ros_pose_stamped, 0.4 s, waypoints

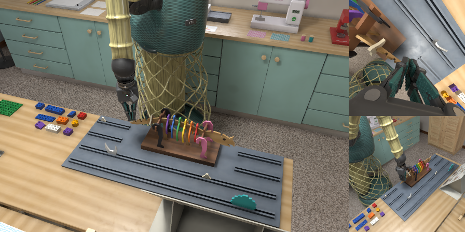R 514 -450 157, 0 1 -100, -27 -96 -1, 6. Base. Camera 1408 -691 935, -68 33 -66, 45 89 -1
pose: {position: {x: 0.5142, y: -0.4498, z: 0.1570}, orientation: {x: -0.991, y: 0.137, z: 0.000, w: 0.006}}
gripper: {position: 0.0056}
base: {forward: 0.0000, left: 0.0000, turn_left: 0.000}

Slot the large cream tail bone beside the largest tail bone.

pose: {position: {x: 0.5291, y: -0.4195, z: 0.1737}, orientation: {x: -0.960, y: 0.281, z: -0.001, w: 0.008}}
gripper: {position: 0.0000}
